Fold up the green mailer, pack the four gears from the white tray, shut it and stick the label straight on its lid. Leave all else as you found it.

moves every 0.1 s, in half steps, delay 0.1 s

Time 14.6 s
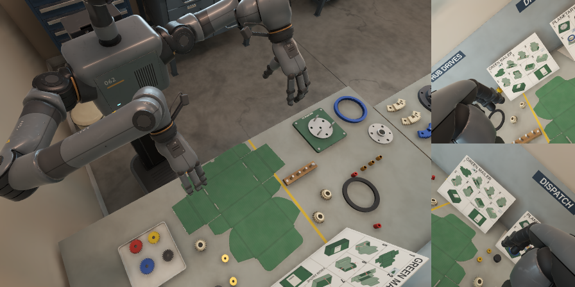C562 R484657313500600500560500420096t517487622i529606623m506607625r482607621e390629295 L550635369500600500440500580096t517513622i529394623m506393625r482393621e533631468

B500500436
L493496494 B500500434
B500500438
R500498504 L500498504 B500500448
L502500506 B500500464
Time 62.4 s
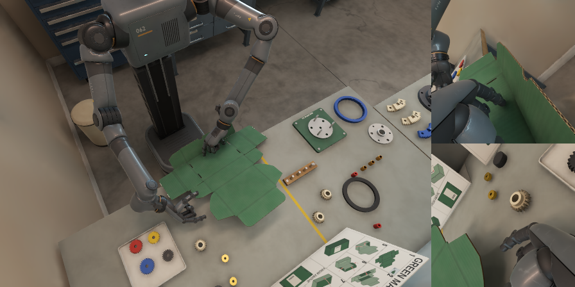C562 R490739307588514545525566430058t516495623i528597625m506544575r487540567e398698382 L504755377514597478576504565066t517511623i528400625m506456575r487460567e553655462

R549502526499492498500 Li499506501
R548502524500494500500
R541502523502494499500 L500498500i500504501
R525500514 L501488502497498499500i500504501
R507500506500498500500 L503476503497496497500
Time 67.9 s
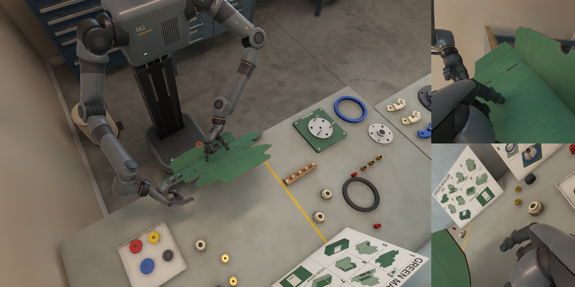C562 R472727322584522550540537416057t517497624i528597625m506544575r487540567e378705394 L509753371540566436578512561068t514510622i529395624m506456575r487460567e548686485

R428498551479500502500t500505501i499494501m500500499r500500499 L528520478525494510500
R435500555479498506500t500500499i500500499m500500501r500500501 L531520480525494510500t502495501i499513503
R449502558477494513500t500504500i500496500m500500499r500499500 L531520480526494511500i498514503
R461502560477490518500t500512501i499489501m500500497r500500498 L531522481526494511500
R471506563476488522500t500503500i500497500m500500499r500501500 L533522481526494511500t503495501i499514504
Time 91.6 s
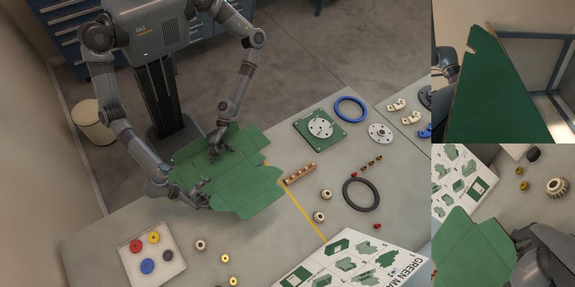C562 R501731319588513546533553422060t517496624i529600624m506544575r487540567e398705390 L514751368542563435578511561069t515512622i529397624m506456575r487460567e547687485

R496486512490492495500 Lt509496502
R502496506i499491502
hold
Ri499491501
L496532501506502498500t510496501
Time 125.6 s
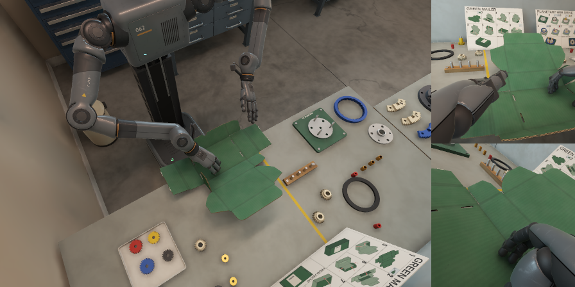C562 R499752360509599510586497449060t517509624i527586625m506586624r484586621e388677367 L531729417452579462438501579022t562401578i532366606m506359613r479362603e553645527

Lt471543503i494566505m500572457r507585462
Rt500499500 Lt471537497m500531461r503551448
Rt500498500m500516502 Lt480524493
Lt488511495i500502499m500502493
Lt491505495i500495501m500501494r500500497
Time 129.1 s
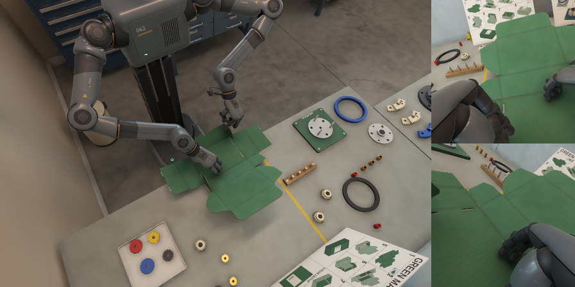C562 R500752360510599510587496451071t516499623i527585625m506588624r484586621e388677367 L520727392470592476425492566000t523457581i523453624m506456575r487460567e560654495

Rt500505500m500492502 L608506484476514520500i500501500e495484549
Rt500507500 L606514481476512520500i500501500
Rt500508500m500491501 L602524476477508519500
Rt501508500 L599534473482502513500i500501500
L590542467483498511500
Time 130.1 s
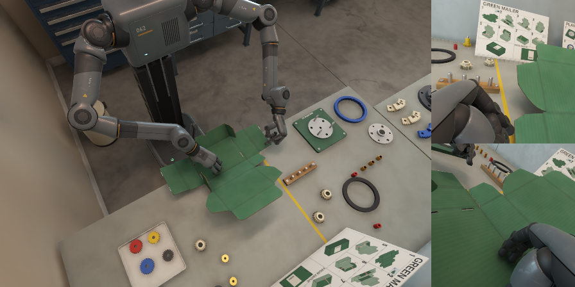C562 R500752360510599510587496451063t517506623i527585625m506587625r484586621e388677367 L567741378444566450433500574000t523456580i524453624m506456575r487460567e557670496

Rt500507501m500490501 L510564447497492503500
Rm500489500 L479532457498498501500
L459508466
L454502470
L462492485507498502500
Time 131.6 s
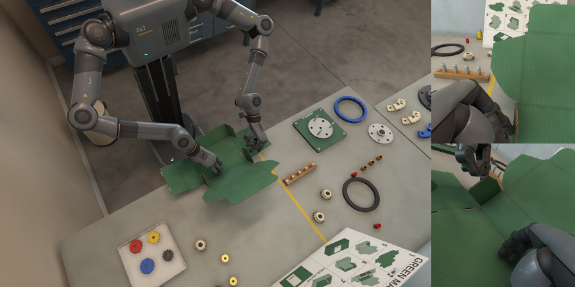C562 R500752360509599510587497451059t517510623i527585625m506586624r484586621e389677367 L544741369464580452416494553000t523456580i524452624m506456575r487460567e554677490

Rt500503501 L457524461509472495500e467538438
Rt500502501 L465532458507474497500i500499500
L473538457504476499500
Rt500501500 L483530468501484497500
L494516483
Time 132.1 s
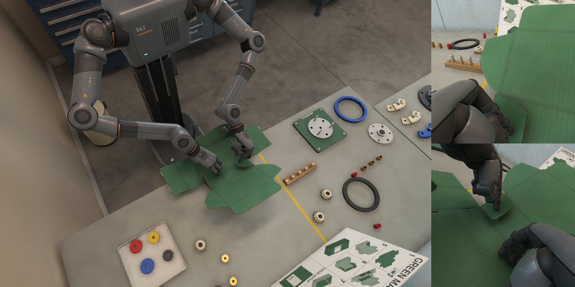C562 R500752360509599510587497451058t517510624i527585625m506585625r484586621e389677367 L534747360480585451405495531000t523457581i523453624m506456575r487460567e545687476

Rt501500500 L500506496500498500500
Rm500491500 L501504497
Rt500499500 Li500498501
Rm500492501
Rt500498501
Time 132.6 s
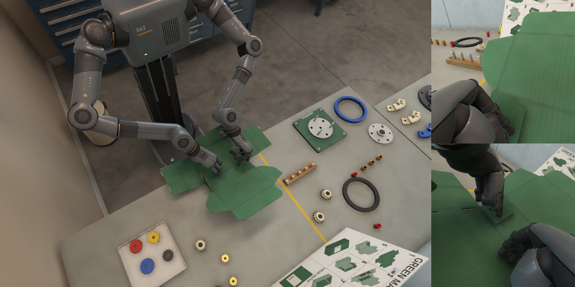C562 R500752360509599510587497451058t517510623i527585625m506585624r484586621e389676367 L533749359482585450404495527000t523457581i523453624m506456575r487460567e543689474

L499504496i500499500
Rm500493501
R486532503t500497500 L499504496i500500499
Rm500494500 Li500499500
Rt500496499
hold
Rt500495500m500495501
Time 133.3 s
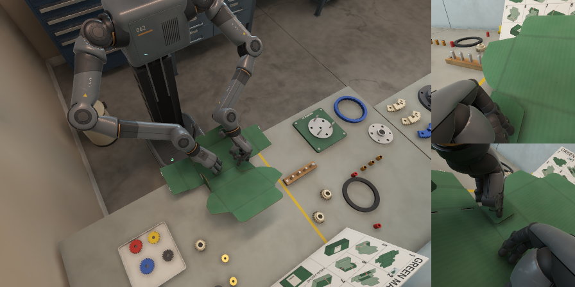C562 R500752360509599510587497451058t517510624i527585625m506584624r484586621e389676367 L533749359482585450404495527000t523456581i523453624m506456575r487460567e543689474

Rt500495500m500495501 L501492497
L502454499i500498500e518480502
Rt500494500m500496501 L503418503e529466508
L505410518500502500500e533464524
Rt500493500 L507424536497506503500i500499500e535466547
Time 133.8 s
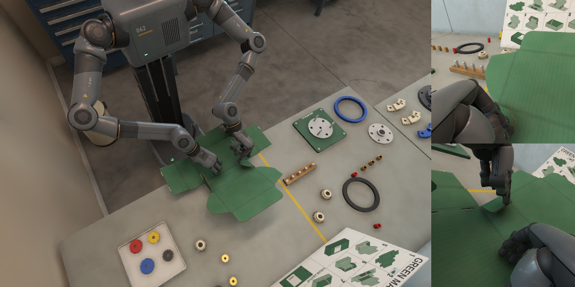C562 R500752360509599510587497451058t517510624i527585625m506584624r484586621e389677367 L533737360481584450404495528000t523456581i523453624m506456575r487460567e546685475

Rm500497501 L514448559490514508500e537466584
L520468580483522511500e533460620
Rt500492500 L522480597479526512500
L521488605480526514500
Rm500498501 L519496604480526514500
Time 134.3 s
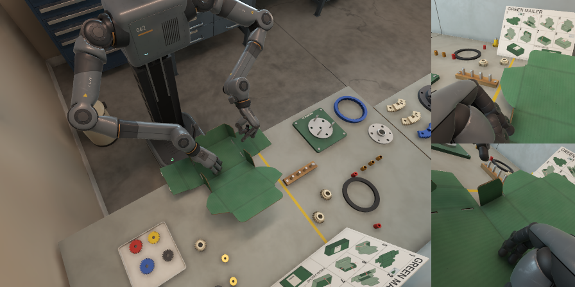C562 R500752360509599510587497451061t517507624i527585625m506585624r484586621e389676367 L537725380467575443410494544000t523456581i523453624m506456575r487460567e554675499

L517502594479524512500
Rt500495499 L512514581477514513500e462494602
Rt500496499 L507522568473504514500e437544597
L503530563472498517500
Rt500498500m500498502 L508536565469494519500
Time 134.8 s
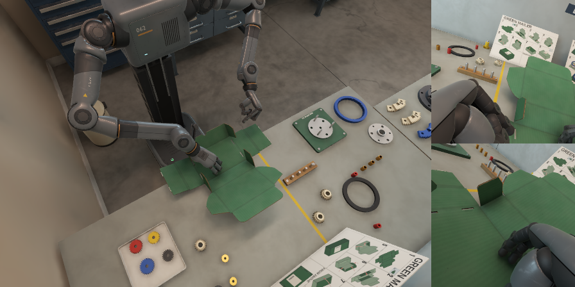C562 R500752360509599510587497450064t517505623i527585625m506585624r484586621e389677367 L539726402452557434418496557000t523456581i523453624m506456575r487460567e547671530

Rt500499500 L512544566466490517500
Rm500499502 L514550563465490515500
Rt500499500 L510560554464490518500
Rt500499500 L505570541464490518500
Rt500499500m500498502 L499582524467490519500
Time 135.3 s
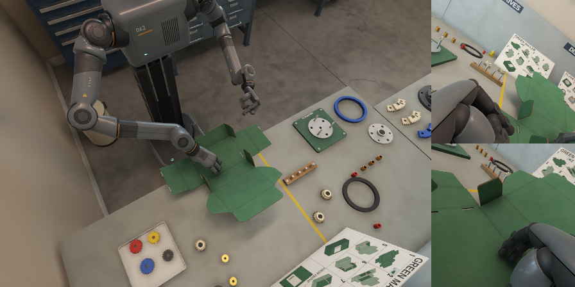C562 R500752360509599510587497450063t517506623i527585625m506586624r484586621e388677367 L542737419451527417414500551000t523456581i523453624m506456575r487460567e505700544

Rt500500501 L495594510467492519500
L493600503467494519500
L491604499467494519500
Rt499500500 L498578488477494513500
Rt499501500 L512536470
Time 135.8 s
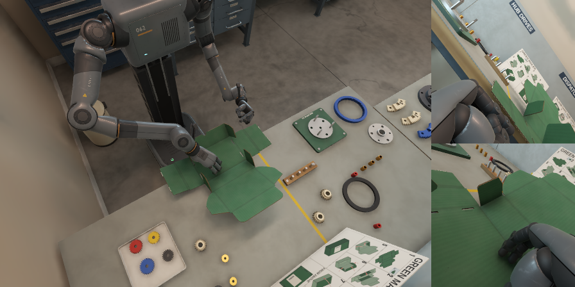C562 R500752360509599510587497450063t517506624i527585625m506586625r484586621e388677367 L540762423455492411411500545000t523456581i523453624m506456575r487460567e489714524

L523506459
L527500458
L528500457
Rt500502500 L528500457
L519482467504500499500
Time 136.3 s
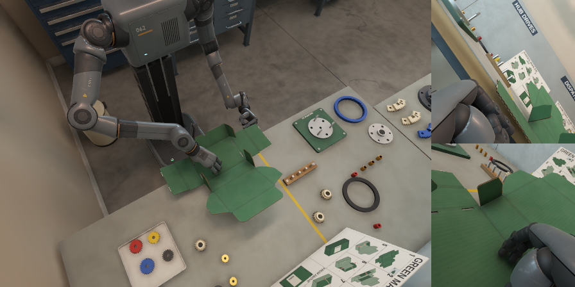C562 R500752360509599510587497450063t517506624i527585625m506586625r484586621e388677367 L546763413456490411410500544000t523456581i523453624m506456575r487460567e494717513

L507456480511500496500
L496440489516500492500
Rt500503500 L490434491520500490500e484486558
L487436488522500490500
Rt500503500 L481438484522498490500
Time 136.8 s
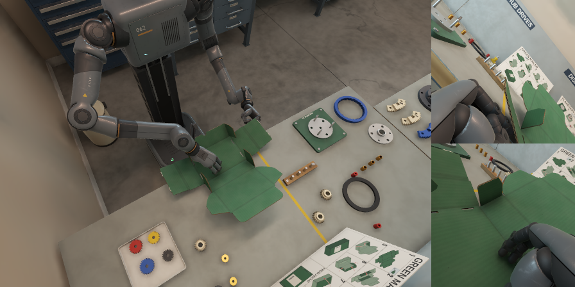C562 R500752360509599510587497450063t517506624i527585625m506586625r484586621e388677367 L546750409456504410410500544000t523456581i523453624m506456575r487460567e494715520

L473442480522500490500
Rt499504500 L467446476524500489500i500498501
L462454474524500489500
L456460470522500490500i500499500
L453468467522500490500i500501500
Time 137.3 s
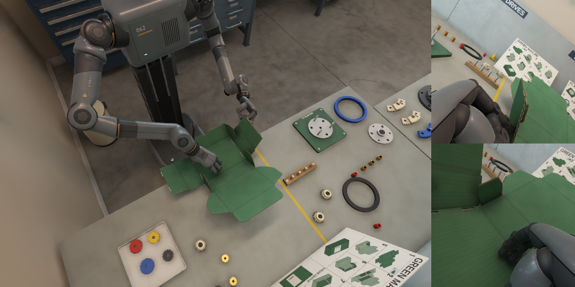C562 R500752360509599510587497450063t517507624i527585625m506586625r484586621e388677367 L538736404458527413410500544000t523456580i524451624m506456575r487460567e499709533

Rt500504500 L452476465522502490500
Rt500505500 L450482464524502489500
L450488464524500489500
L461494472518500491500i500501499
L483500485i500502499
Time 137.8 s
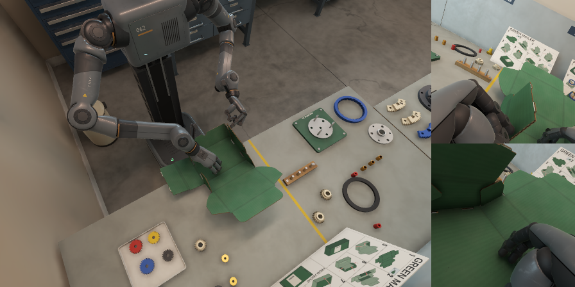C562 R500752360509599510587497450062t517507623i527585625m506587625r484586621e388677367 L524730395461547421410500544000t523456580i524452624m506456575r487460567e518702532

L514506503494500502500i500501500
Rm500497501 L545516521482500509500i500498501
Rt500506500 L559524537475500514500i500499500
L560530544473502514500i500503499
L548536548473500514500i500501500
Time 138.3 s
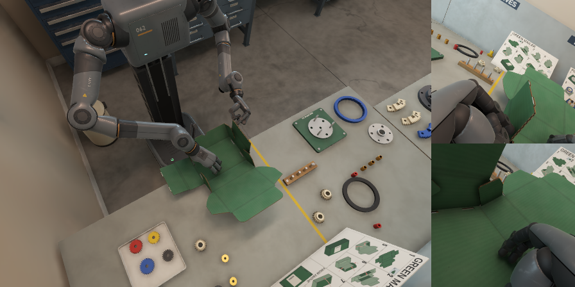C562 R500752360509599510587497450062t517507623i527585625m506587624r484586621e388677367 L532733401459536416410500544000t523456580i524452624m506456575r487460567e510704535

Rm500496502 L533536552475500514500i500503499
L512532560480498510500i500501500e417510502
L495526566487498505500e429496516
L484510558499506498500e471478535
Rm500496501 L482486541513516489500e525462553
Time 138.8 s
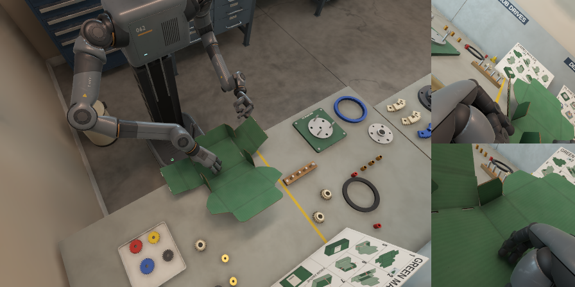C562 R500752360509599510587497450061t517508623i527585625m506587625r484586621e388677367 L536740418457518412410500544000t523456580i523453624m506456575r487460567e487708537

L481472529518522480500e560448561
Rm500495501 L481470524520524479500e572440558
L481468524522524479500e573432551
L481468524522526479500
L485476517515520483500
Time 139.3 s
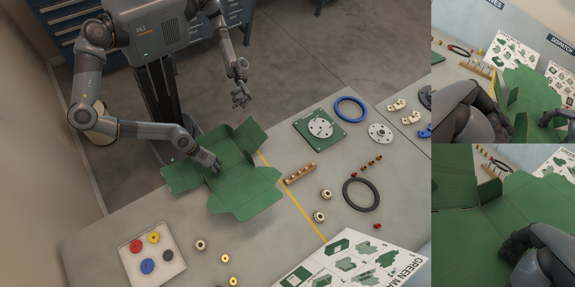C562 R500752360509599510587497450061t517508623i527585625m506587624r484586621e388677367 L529732427445541427422507562000t523456580i523453624m506456575r487460567e500694552

Rt500504501 L493490505
hold
Rm500495502 L502502495
Rt500503500
hold
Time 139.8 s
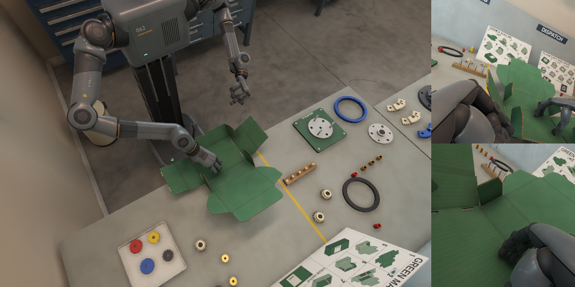C562 R500752360509599510587497450061t517509624i527585625m506586625r484586621e389677367 L528730429443547432426508567000t523456580i523453624m506456575r487460567e508686555

hold
Rm500495501 L505502496
Rt500503500
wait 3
Rt500503500 Lt500499507i501490503m500500505r500500501
Lt498510530i502474505m500497522r500500516
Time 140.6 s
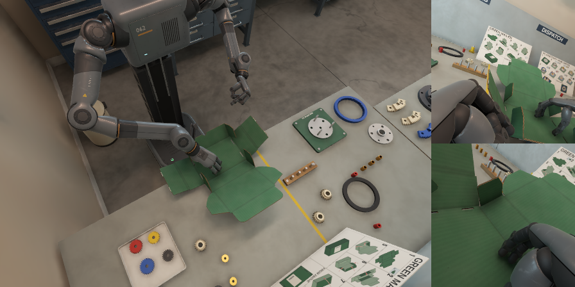C562 R500752360509599510587497450061t517508624i527585625m506586625r484586621e388677367 L528730429443547432426508567000t523456580i523453624m506456575r487460567e508686555

Lt495535542i504455502m500474542r500486542
Lt494553532i504457498m500442542r497456552
Lt496545514i503469496m500442526r495441537
Lt498528500i502482496m500468507r496448512
Rt500502500 Lm500485499r498475500
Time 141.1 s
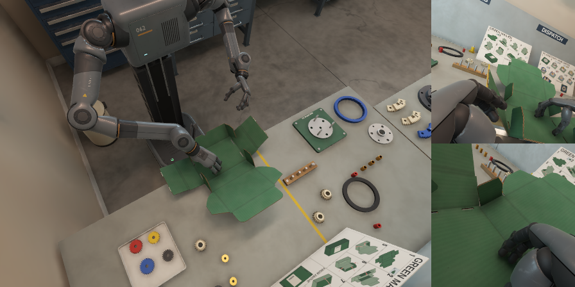C562 R500752360509599510587497450061t517508624i527585625m506586625r484586621e388677367 L528730429443547432426508567081t517502624i528402626m506407625r485423622e508686555

Lm500494499r499487498
hold
hold
hold
hold
Rm500496501
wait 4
Rt500502499
hold
hold
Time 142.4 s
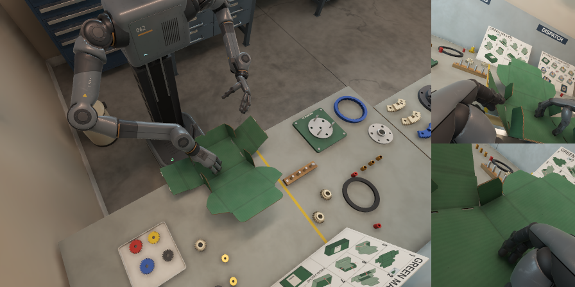C562 R500752360509599510587497450061t517508623i527585625m506586624r484586621e388677367 L528730429443547432426508567096t517513622i529395624m506393625r482393621e508686555

L500500496
Rt500503501
hold
hold
hold
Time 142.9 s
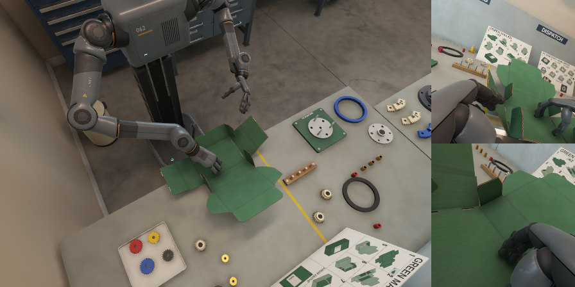C562 R500752360509599510587497450061t517508623i527585625m506586624r484586621e388677367 L528730429443547432426508567096t517513622i529395624m506393625r482393621e508686555

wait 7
Rt501502501m500496502
hold
hold
hold
hold
L489504487503502492500t500498501i500501500m500503500r500503500
Rt500501499m500496501 L474506478507502484500t500495502i500503501
L468504472510504481500t500496501m500505500r500504500
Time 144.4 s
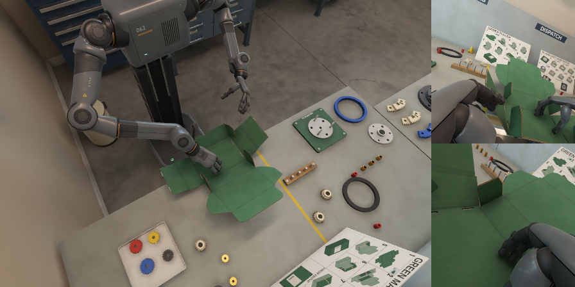C562 R500752360509599510587497450061t517508624i527585625m506586625r484586621e389677367 L526730427444550434427510568096t517512622i529398625m506394625r482395621e508686555

L468506474510504481500t500496501i500501500m500502500r501506500
L468506474507504480500t500484503i499509501m500507500
L469506475507504480500t500495500i500502499m500504500r500502500
L469506475510504481500i500498498m500505500r500504500
L468506474510504481500t500502498i501494497m500505500
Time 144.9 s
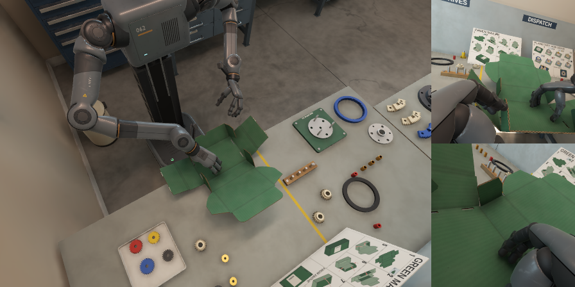C562 R500752360509599510587497450061t517508623i527585625m506586624r484586621e388677367 L517732421453564439432517571078t517500625i528408627m506401625r483401621e518683552

L471506475507504480500t500499499m500505500r500504500
Rt500502501 L471506475507502480500t500495500i500500498m500505500r500504500
Rm500497502 L471506475508502482500t500496500i500502499m500504500r500504500e557488448
L470506473510504481500t500495500i500505500m500505500r500504500
L470506473509504479500i500505500m500504500r500504500
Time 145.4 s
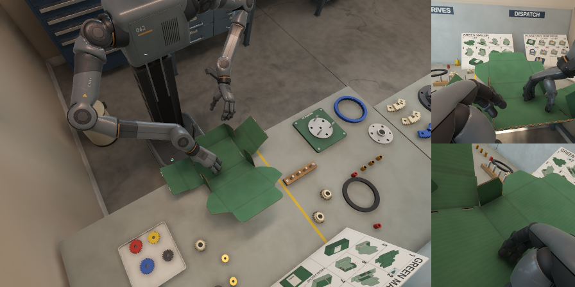C562 R500752360509599510587497450061t517508624i527585625m506586625r484586621e388677367 L509733415464576446437523574074t517497623i528406625m506409624r483407621e536678541

L468506474507504480500t500495500i500505500m500505500r500504500
L466504472508504482500i500505500m500504500r500504500
Rm500497501 L468504472508504482500t500494500i500505500m500505500r500504500
L470506471509504479500i500505500m500504500r500504500
L472508472507504480500t500495500i500505500m500505500r500504500e501534452
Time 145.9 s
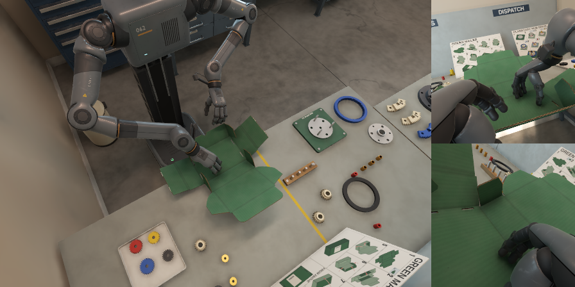C562 R500752360509599510587497450061t517508624i527585625m506586625r484586621e388677367 L500735409477585453445528578059t517491623i527414625m506416625r484413621e540684529

Rt501501500 L477510474506504483500t500496500i500505500m500504500r500505500
L484514476503502486500t500496500i500505500m500505500r500505500
L493518475498502490500t500496500i500505500m500504500r500505500
L501520476493502492500t500496500i500502500m500501500r501507500
L508524477489500494500t501484498i499509499m500504499
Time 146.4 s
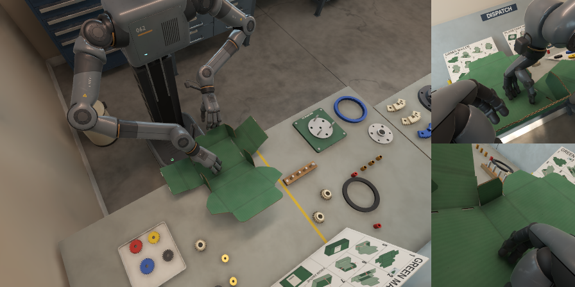C562 R500752360509599510587497450061t517508624i527585625m506586624r484586621e389677367 L496738403488589455451534580046t517485623i526421625m506422625r485421621e539692519

L513528478489500494500t500497500i500504500m500505500
L514528475490500495500t499498500i500505500r500504500
L515530473492500495500t500497500i500503500m500501500r500504500e493512488
L515534473492500495500t501483496i499510498m500504499e492514484
Rt500501500 L515532473492500495500t500499500i500502500m500503500r500502500e491514486
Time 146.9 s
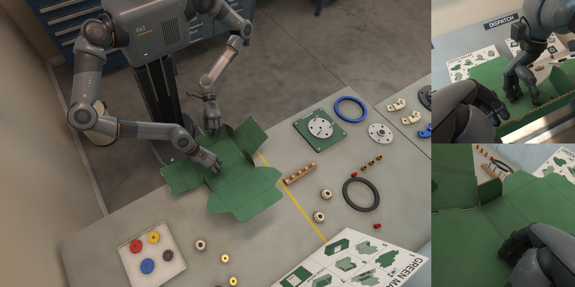C562 R500752360509599510587497451061t517508624i527585625m506586624r484586621e389677367 L500745397493584447453544576031t517476623i526429624m506427624r485428621e535697517

L511520483t500493498i500505499m500505499
L505508492t499509502i500497501m500500501
hold
Lt500504502i500499501m500501501r500504500
Lt500498501i500503500m500505500r501506500
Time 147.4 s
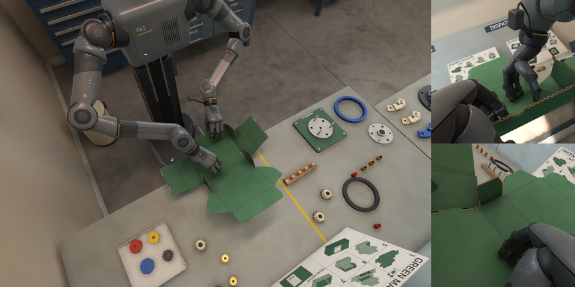C562 R500752360509599510587497450061t517508624i527585625m506586624r484586621e389677367 L501748395495583444454548575028t517475623i526431624m506430625r485429621e534699515

Lt500496500i500504500
Rm500497502 Lt500495500i500504500m500505500r500501500
Lt500496500i500504500m500505500
Lt500496500i500504500m500501500
Lt500496500i500504500
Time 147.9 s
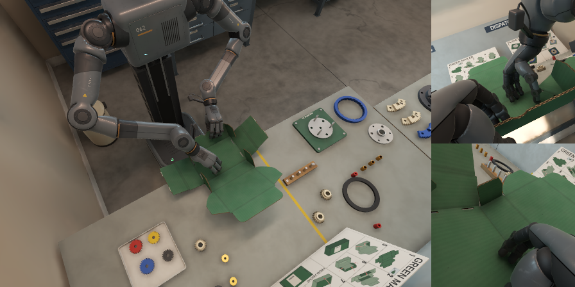C562 R500752360509599510587497450061t517508624i527585625m506586625r484586621e388677367 L501748394495583444454548575017t517470624i525436624m506436625r486433621e534699515

Rt500501500 Lt500496500i500504500m500499499
Lt500496500i500499500
Lt500496500i500499500
Lt500496500
Lt500496500
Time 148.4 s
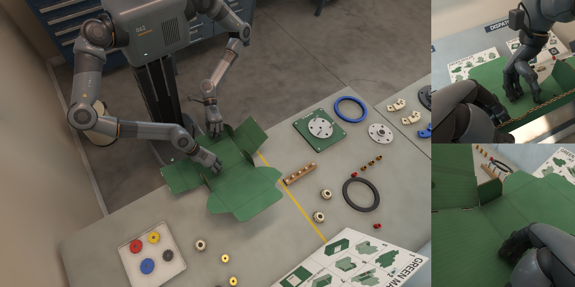C562 R500752360509599510587497450061t517508624i527585625m506586625r484586621e388677367 L501748395495583444453548575011t517464624i525437625m506435624r486433621e534699515

Lt500496500
Lt500496500
Rm500498501 Lt500500499i500501500r500501499
Lt501492497i499507498m500503499r500502499
Lt502480491i499514495m500507498r500504499
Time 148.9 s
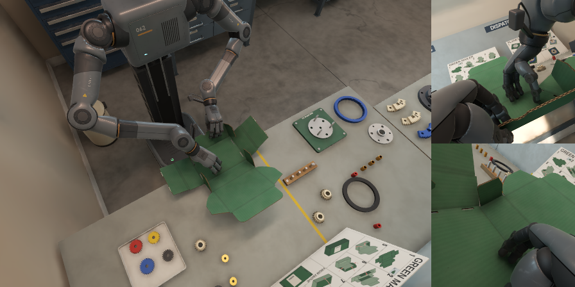C562 R500752360509599510587497450061t517508624i527585625m506586624r484586621e388677367 L501748395495583444453548575007t517459623i525438625m506435624r486434621e534699515

Lt504469484i498520492m500510496r500504499
R489528500 L502500495503500501500t505470483i498521491m500510496r500504499
R490510502 L507496491512500508500r500504499
R491486499 L511492485523500515500
R495460498t500499500 L512492482531500518500r500504499
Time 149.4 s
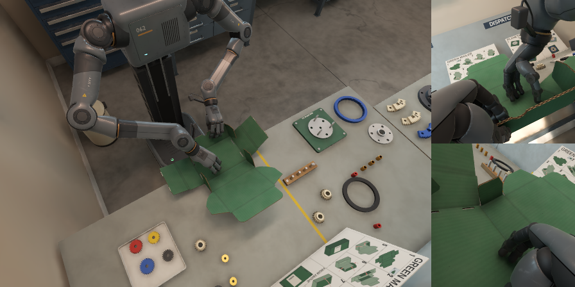C562 R499752360508599511587498450061t517509624i527585625m506588625r484586621e388676367 L502747393491585448452542577000t517454621i525440624m506438623r486437620e535698514

R499436496t500498500i500501500m500499500r500501500 L512492482532500518500
R495432493506504498500m500502499 L511492483531500518500
R491432488509508495500t500498500i500502500m500503499r500502500e479458489 L512492482531500518500
R481440479516516492500t500498500i500502500m500503499e467460493 L514496482532498518500
R477450473523522487500t500498500i500502500m500503500r500502500e455468500 L514498482532498518500
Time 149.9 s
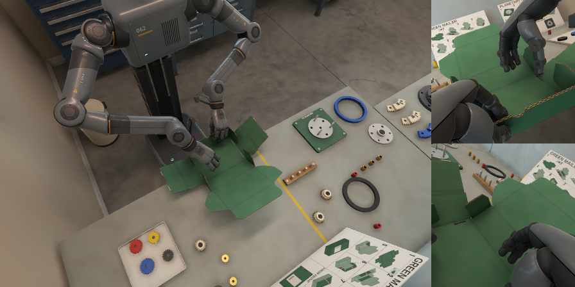C562 R497735358511598515584499446063t517507624i527587625m506586625r484587621e384667364 L504745390475593473448510585000t517453621i525440624m506438623r486437620e544692504

R471460470524524484500t500497500i500503500m500503500r500503500 L514500482532500518500
R469464469524524484500 L512498482528500517500
R468468467524524484500t500496500i500503500m500503500r500503500 L509500490519498510500
R470474467524524484500
R471480468525524486500t500495500i500505500m500505500r500504500 L500504500503500501500
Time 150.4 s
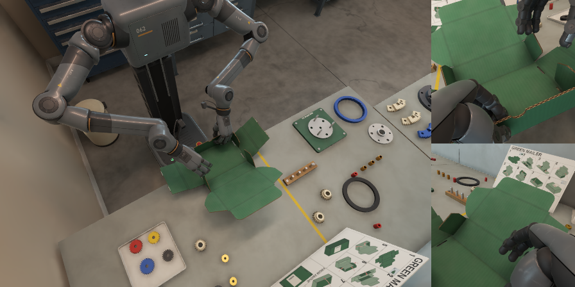C562 R490725351530590532570502429071t517503624i528590625m506591625r483591621e372661365 L506744386463593494448485584000t517453621i525440624m506438623r486437620e550684492

R470486467525524488500t500498500i500503500m500503500r500503500
R472492466525524488500t500494500i501506500m500506500r499506500
R473498463525524488500t500497500i500503500m500503500r500503500
R472502466526524490500t500493500i501506500m500507500r499507500
R472502466528524489500t500497500i500502500m500503500r500503500
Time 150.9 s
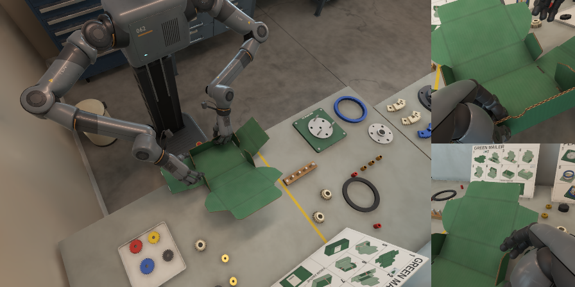C562 R483721342548576543554513417084t516496624i528597625m506597625r483597621e364658368 L506744386463593495448484584000t517453621i525440624m506438623r486437620e550684492

R472500466525524488500t501493499i501507499m500508500r499507500
R472502466525524488500t501498500i500503500m500503500r500503500
R473504468526524490500t500493498i501507498m500508499r499507499
R475504469526524490500t500499500i500500501m500501500r500501500 Lt506473484r500505499
R482506475526522490500t500495498i501505498m500506499r499506498e496492501
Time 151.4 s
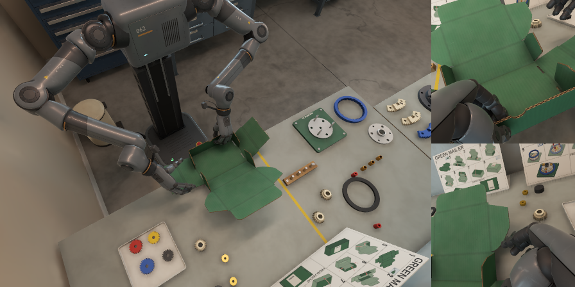C562 R476721333565559548537530412096t517488622i529606624m506606624r482606621e359655370 L506744386463593495448484584000t517453621i525440624m506438623r486437620e550684492

R484510476529520491500t500498499i500502499m500502499r500502499e503492497
R490514478531518492500t500491496i501508496m500507496r499508496
R493516481532518494500t500497498i500502498m500502498r500503499
R497516486532518494500t500493496i501507496m500507496r499507496
R497518486532518494500t500499499i500502499m500502500r500501499
